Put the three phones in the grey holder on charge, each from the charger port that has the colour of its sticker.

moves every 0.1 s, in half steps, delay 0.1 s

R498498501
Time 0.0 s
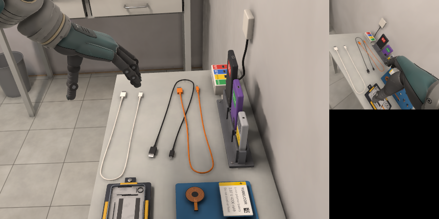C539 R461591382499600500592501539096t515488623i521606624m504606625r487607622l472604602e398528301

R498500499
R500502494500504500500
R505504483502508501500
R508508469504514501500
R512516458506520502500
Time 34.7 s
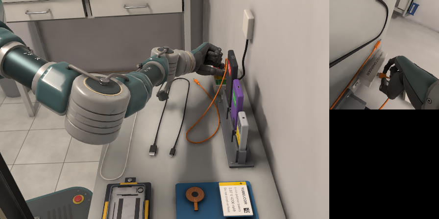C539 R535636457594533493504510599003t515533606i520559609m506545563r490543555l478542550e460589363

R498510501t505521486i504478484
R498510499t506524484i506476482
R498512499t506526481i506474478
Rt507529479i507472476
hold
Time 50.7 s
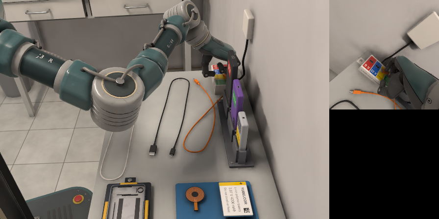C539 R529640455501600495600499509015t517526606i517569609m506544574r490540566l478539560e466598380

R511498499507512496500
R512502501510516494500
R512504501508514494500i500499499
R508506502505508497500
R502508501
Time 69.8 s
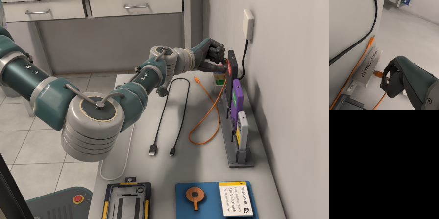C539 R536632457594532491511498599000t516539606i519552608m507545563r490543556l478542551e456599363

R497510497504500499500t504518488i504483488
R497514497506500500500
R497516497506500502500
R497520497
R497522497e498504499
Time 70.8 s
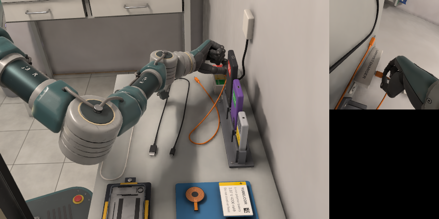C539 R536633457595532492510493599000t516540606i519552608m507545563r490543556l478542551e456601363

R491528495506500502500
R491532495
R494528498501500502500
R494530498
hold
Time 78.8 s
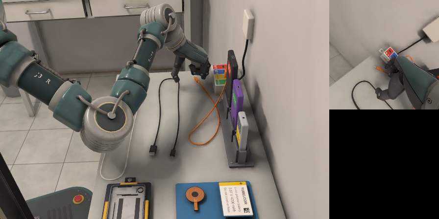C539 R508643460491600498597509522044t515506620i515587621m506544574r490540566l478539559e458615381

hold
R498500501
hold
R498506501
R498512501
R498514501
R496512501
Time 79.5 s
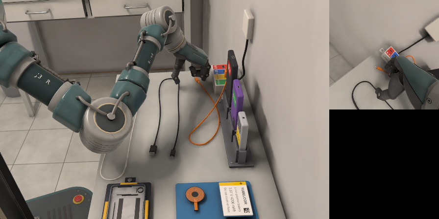C539 R508645460491600498597509522044t515506620i515587621m506544574r490540566l478539559e457616381

R494508500e498498493
R489504501
R487500501
R484500500
R482498499
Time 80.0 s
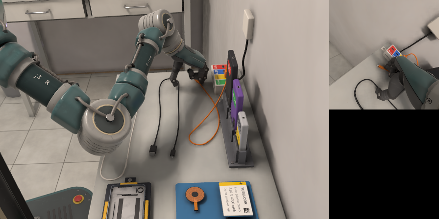C539 R506647460491600498597509522044t515506620i515587621m506544574r490540566l478539559e456616380

R479498500
R479498500
R482498499
R490496499
R498494501
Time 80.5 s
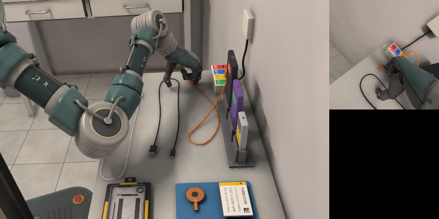C539 R502646460491600498597509522044t515506620i515587621m506544574r490540566l478539559e455616379

R505484504
R511476505
R515474506
R514478508
R509486507
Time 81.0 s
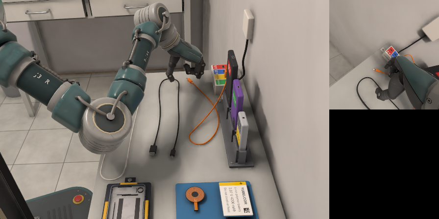C539 R505641461491600498597509522044t515506620i515587621m506544574r490540566l478539559e458614381

hold
R498498501
hold
R498500501501498498500t500502498i500497496
R499502502501490496500t500508490i501492488
R499504504502484492500t501512486i501489487
R498508506503478490500t501511489i501490491
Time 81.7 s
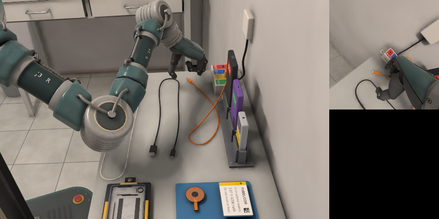C539 R506641461493600498596507526035t516512615i516581613m506544574r490540566l478539559e458614380

R498510506503474490500t501509494i501490497
R498510506502478492500t501509499i501489500
R498510506502484494500t501510500i501490500
R497506503501492496500i501495500
Ri501497500
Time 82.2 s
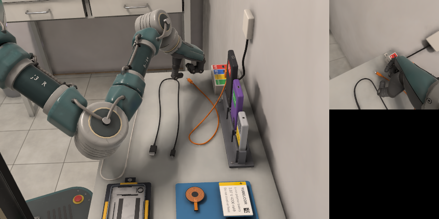C539 R507644463500600499590500544012t517527607i517565608m506544574r490540566l478539559e455615376

Rt500497499i500498499
Rt500501498i501492497m500500498r500500499l500501499
Rt500500499i500499500m500500501r500500501l501500500
R499500502t500503501m500500501
R501502502t501505499i501497499m500500499r500500499l501500500
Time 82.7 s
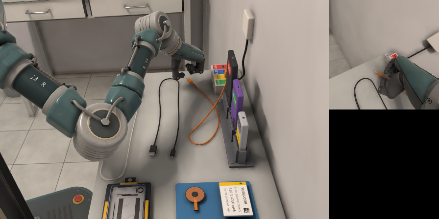C539 R507644463501600500590500544007t517529605i518561607m506543573r490540566l479539559e455615376

R503504503t500501500i499502500m500500501r499500500l500500501
R505506505
R505508505t500498501m500500501r500500501
R505508504502500501500i500501501
R503508503
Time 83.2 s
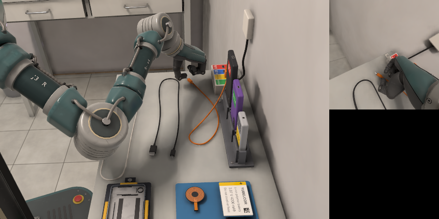C539 R508645463500600500590500544007t518531606i518563607m506544575r490540566l479539560e455615377

R501508502
R499510504
R499510502
R498510501
R498510501
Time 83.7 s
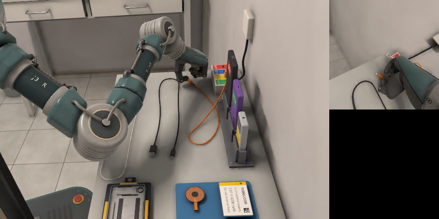C539 R509648464500600501590500544008t518531606i518563608m506544574r490540566l479539560e455616377

R498508501
R498508501
R498506501
R498504501
R498504501
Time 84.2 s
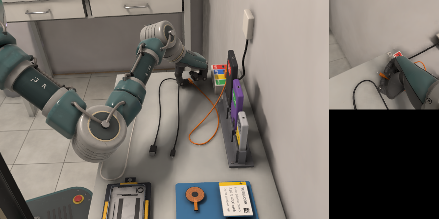C539 R509651464500600501590500544008t518531606i518563608m506544574r490540566l479539560e454617377

R498504501
R498504501
R498504501
R498506501
R498498501
hold
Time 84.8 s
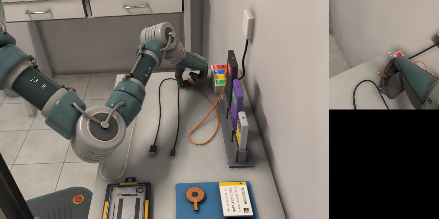C539 R509651464500600501590499544007t518531606i518563608m506543574r490540566l479539560e454617377

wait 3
Ri499501500
R496502501t500505500i500495500
R494504500498500501500
R494506500
Ri501495500
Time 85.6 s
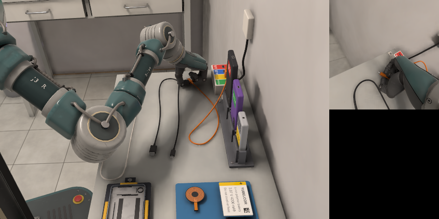C539 R509651464500600500590500544001t518535606i518559607m506543574r490540566l479539560e454617378

Rt500501500
Rt500501500i501496501
Rt500499499i500499500l500500499
Rt501505497i501495497m500500498r500500497l500500498
Rt501510494i501491494m500500497l501500497
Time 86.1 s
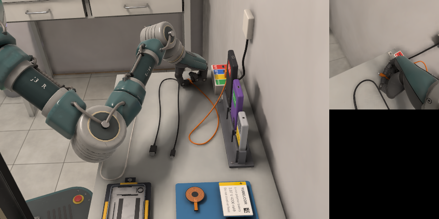C539 R509651464500600500590500544000t518535606i519555607m506543574r490540566l479539559e454617378

Rt501512493i502490494m500500497r500500497
R496504501498500499500t501513493i502489494m500500497r500500497l501501497
Ri502488494m500500497r500500497
Rt501512494m500500497r500500497l500500498
R496502501m500500497r500500497l500500498
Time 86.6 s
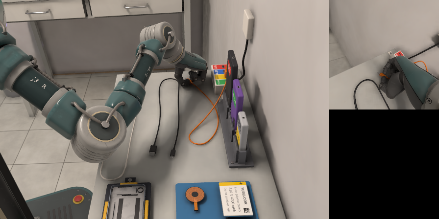C539 R509651464500600500590500543000t518536605i521555607m506544569r490540561l479540555e454617378

R496494501e498490499
R498480501m500500497r500501497l500501498e498476499
R498464501e500462500
R498452501m500500497l500501498e502456499
R498446501m500501498r499501498e502454499
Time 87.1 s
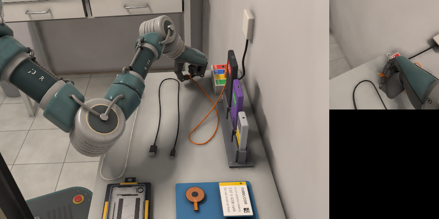C539 R509645464500600499590500544000t518536606i521555607m506544565r490541558l479540552e454610378

R498448501e502456501
R498454501e500458500
R498456501t502513493m500501499r500502499l500501499e500458500
R498458501e500458500
R498458501e500458500
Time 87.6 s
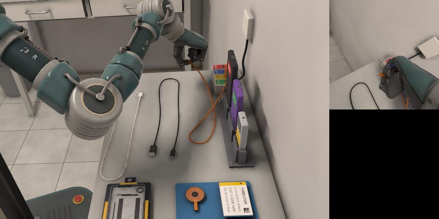C539 R508632464500600499590500544000t518536606i521555607m506545563r490543556l478542551e454599378

R498458501e500458500
R498458501e500458500
R498458501e500458500
R498458501e500458500
R498458501e500458500
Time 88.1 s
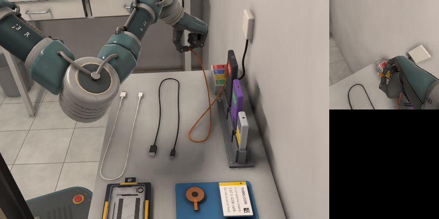C539 R509621464500600499590500544000t518537606i521555607m506545563r490543556l478542551e454588378

R498460501e498458499
R498466501e496458499
R498476501e496468499
R498488501e499484498
hold
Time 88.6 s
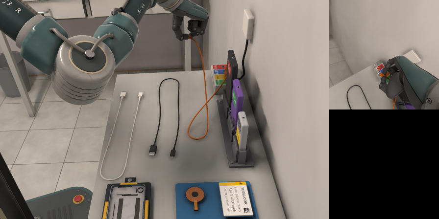C539 R509614464500600500590500544000t518537606i521555607m506545563r490543556l478542551e454579378

Ri500488492
hold
hold
Rt503517490i502484489e495508505
Rt503518489i502483488e484528514
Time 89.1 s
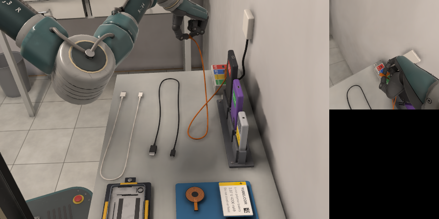C539 R509613464500600499590500544000t518536606i520555608m506545563r490543556l478542551e454579378

Rt504520488i503482487e475544524
Re471548529
Re468548533
Rt501518489e467546537
R492496492e471536523
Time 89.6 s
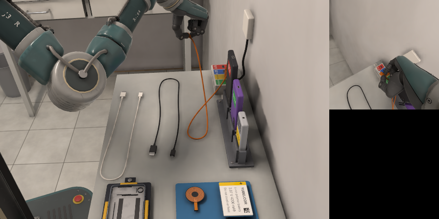C539 R509613464500600500590500544000t520538605i519555607m506545562r490543556l478542551e446592386

R481492472e475516487
R471486446499492498500e476498446
R463482423498476493500
R462482413497462487500
R464482411497456482500
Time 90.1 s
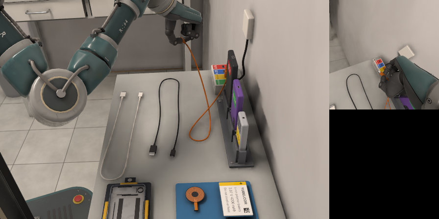C539 R502610448505600499582496557000t520538605i519555607m506545562r490543556l478542551e437590369

R470484415495454480500
R477486419496454476500
R482488420497454474500
R489488420498458470500t501517490
R494488424499462466500
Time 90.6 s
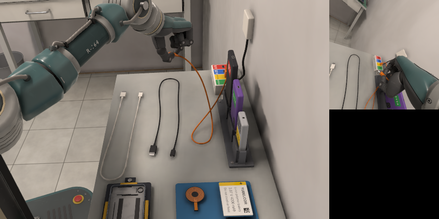C539 R497607425528596502549484586000t520538605i519555607m506545562r490543556l478542551e422569339

R498490431499468465500
R505492437499474465500
R510494449499480466500
R511494460498484468500
R508496463498484470500e521402508
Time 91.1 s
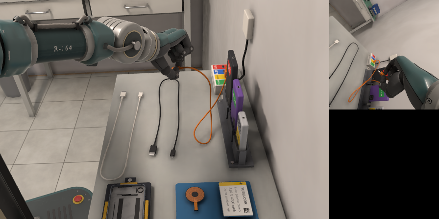C539 R500605410554583511521474594000t520538605i519555607m506545562r490543556l478542551e422530329

R512494449496488464500e498448501
R512498443493488457500
R523498440493490450500
R527502447492492448500
R534506453489498449500t500517491i504481486
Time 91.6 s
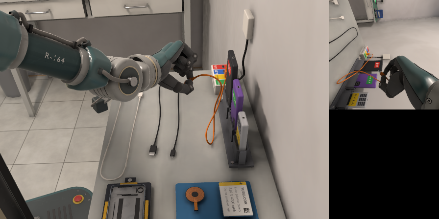C539 R507603395582556514500475597000t520538605i519555607m506545562r490543556l478542551e421524329

R538508459487502449500
R543512464485504450500
R546518469483506450500
R551522479485508456500
R555528488489508466500
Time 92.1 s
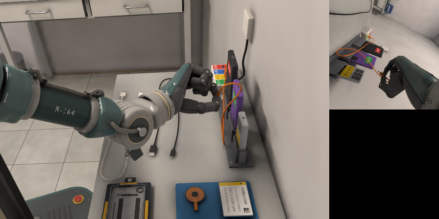C539 R521606385599516506496489599000t519538606i519554608m506545562r490543556l478542551e420544330

R550528499491504479500
R539524509
R523514508
hold
hold
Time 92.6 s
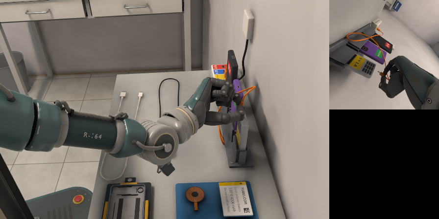C539 R530611385600507504496494600000t519538606i519554608m506545562r490543556l478542551e422558334

hold
hold
R497498503
hold
hold
hold
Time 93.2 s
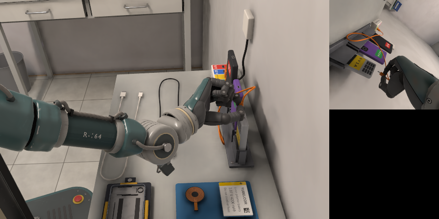C539 R530611385600507504496493600000t519538606i519554608m506545562r490543556l478542551e421558334

Rt500517491i504481485
hold
R498500501
R500502500496504499500
R502502501492506498500
R503506503490506497500
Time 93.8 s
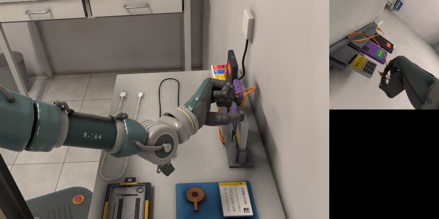C539 R531611385600507502499496600000t519538606i519554608m506545562r490543556l478542551e421559334

R505508504488506499500
R506506502490506499500
R502502501494506498500
hold
hold
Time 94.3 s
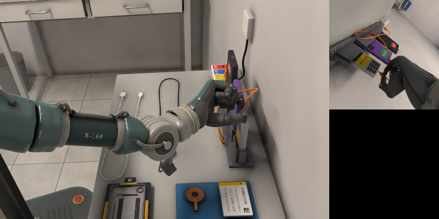C539 R532613385600505496503503600000t519538606i519554608m506545562r490543556l478542551e421562335

R497500503
R497502503
R498502501
R498502501
R498502501
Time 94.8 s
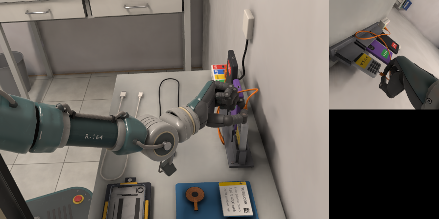C539 R532614385600505497503503600000t518538606i519555608m506545562r490543556l478542551e421562336

R496504501502500501500
R496506499t501516491i505481484
R498506499502500499500
hold
hold
